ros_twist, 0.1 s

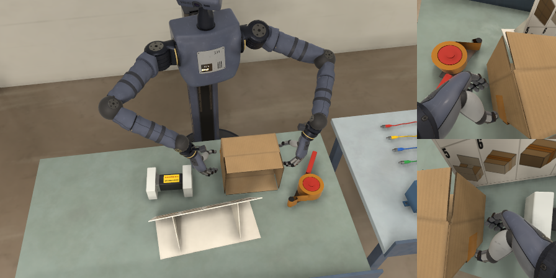R 436 -90 870, -36 76 -54, 67 -19 -72, 65, tips 15 7 124, 21 87 125, 4 87 125, -13 88 122, -27 88 110. L 495 217 871, -45 -62 -65, -86 10 51, 64, tips 15 -7 124, 21 -86 125, 4 -87 125, -12 -88 122, -27 -89 109. Base. Camera 1384 -324 2273, -60 14 -79, 27 96 -4

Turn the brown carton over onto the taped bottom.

right_twist: {linear: {x: 0.014, y: 0.000, z: -0.002}, angular: {x: 0.18, y: 0.59, z: -0.07}}
right_gripper: {position: 0.065}
right_thumb: {thumb_x: 0.000, thumb_y: 0.000, thumb_z: 0.000}
right_index: {index_x: 0.000, index_y: 0.000, index_z: 0.000}
right_middle: {middle_x: 0.000, middle_y: 0.000, middle_z: 0.000}
right_ring: {ring_x: 0.000, ring_y: 0.000, ring_z: 0.000}
right_little: {little_x: 0.000, little_y: 0.000, little_z: 0.000}
left_twist: {linear: {x: 0.015, y: -0.007, z: -0.001}, angular: {x: 0.08, y: 0.69, z: 0.08}}
left_gripper: {position: 0.064}
left_thumb: {thumb_x: 0.000, thumb_y: 0.000, thumb_z: 0.000}
left_index: {index_x: 0.000, index_y: 0.000, index_z: 0.000}
left_middle: {middle_x: 0.000, middle_y: 0.000, middle_z: 0.000}
left_ring: {ring_x: 0.000, ring_y: 0.000, ring_z: 0.000}
left_little: {little_x: 0.000, little_y: 0.000, little_z: 0.000}
cmd_vel: {linear: {x: 0.000, y: 0.000}, angular: {z: 0.00}}
